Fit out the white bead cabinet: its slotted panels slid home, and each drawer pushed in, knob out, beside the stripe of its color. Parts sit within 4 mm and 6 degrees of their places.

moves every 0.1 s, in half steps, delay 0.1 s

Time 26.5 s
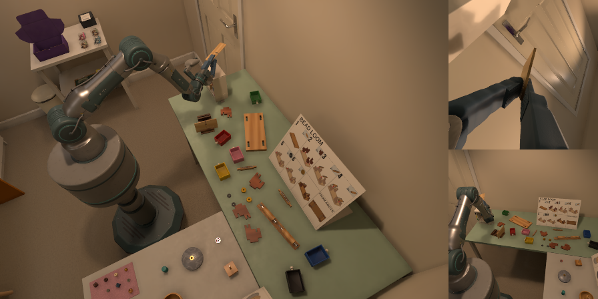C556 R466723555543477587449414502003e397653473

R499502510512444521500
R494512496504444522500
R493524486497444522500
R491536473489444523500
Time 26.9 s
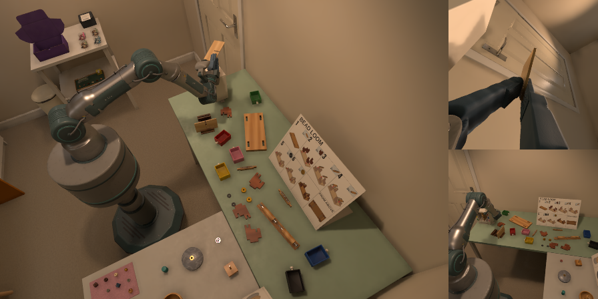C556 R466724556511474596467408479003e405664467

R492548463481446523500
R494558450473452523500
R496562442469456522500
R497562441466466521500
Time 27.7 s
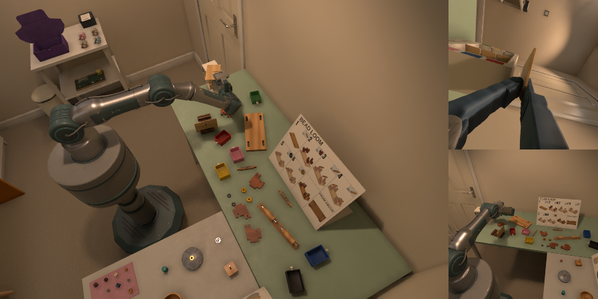C556 R465743540465500594501400500003e415686454

hold
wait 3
R496494500
hold
hold
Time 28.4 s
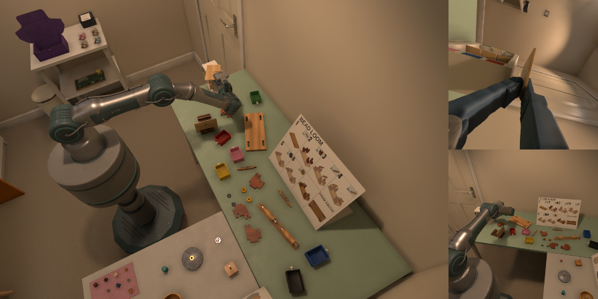C556 R465743540465500594501400500003e415686454

R496498500
hold
hold
R497512497
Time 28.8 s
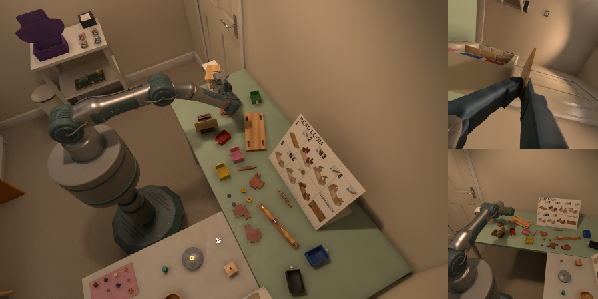C556 R465743540465500594501400500003e415685454

R500528496
R500534496500502500500
R499524497500502500514
hold
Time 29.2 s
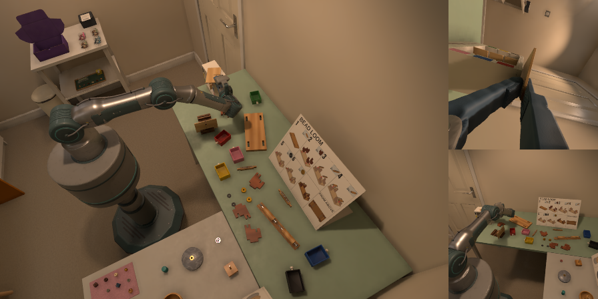C556 R466749540466500594501400500003e416690454

hold
R496498499
hold
hold
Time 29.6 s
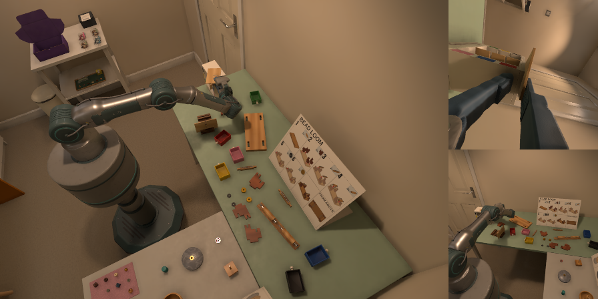C556 R466749540466500594501400500020e416691454

hold
hold
R498492495
R501486485
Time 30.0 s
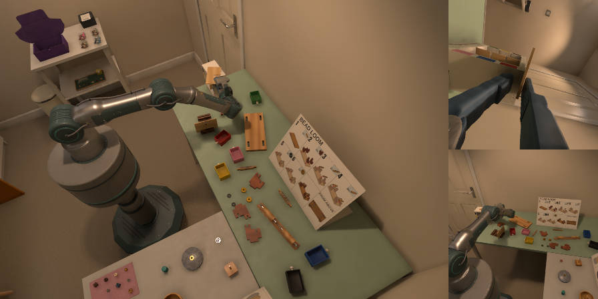C556 R466750540466500594501400500020e416691454

R511486459
R521488435
R530480430505504498500
R532464448511508498500
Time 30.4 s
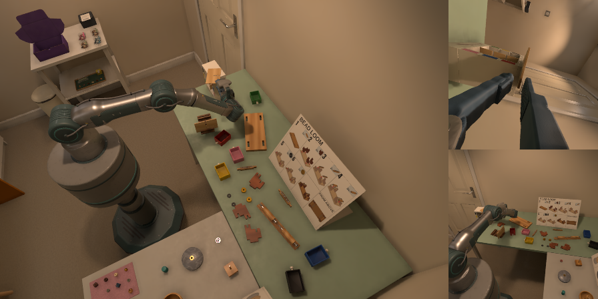C556 R468748533466500594501400500020e417690449

R534434489525518496500
R538404525535528495500
R533386551542534493500
R527384560542538495500
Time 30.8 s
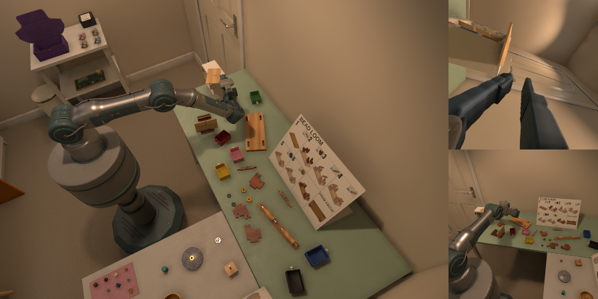C556 R477734530480483597497402482020e418686446

R519390568543542499500
R511398573540546504500
R497414578536550506500
R484430577531554510500
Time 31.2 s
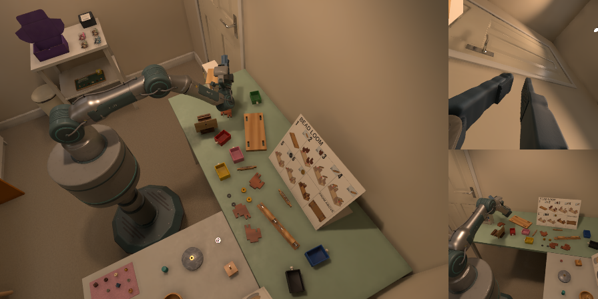C556 R481713543508457590487410458020e413676457

R472456574525556514500
R463476564519558516500
R458500548511560519500
R454520534505560520500
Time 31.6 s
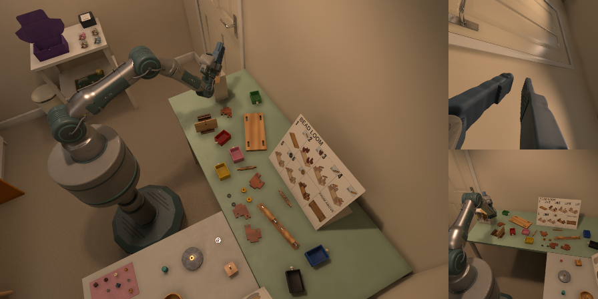C556 R476705557543447573477415452020e402665474

R450540518498560523500
R445558505494560525500
R437568489488560525500
R431578476485560527500
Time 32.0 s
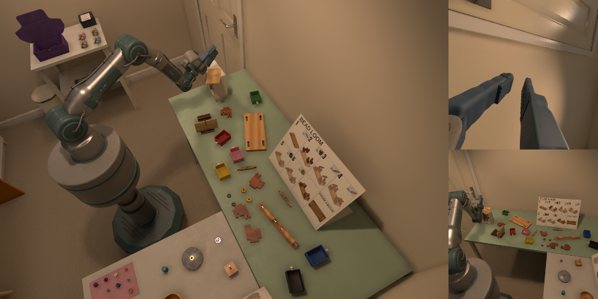C556 R467714560576457549473411464020e386660490

R427584461481558528500
R429588449480556530500
R435592437481554531500
R441592431482552532500
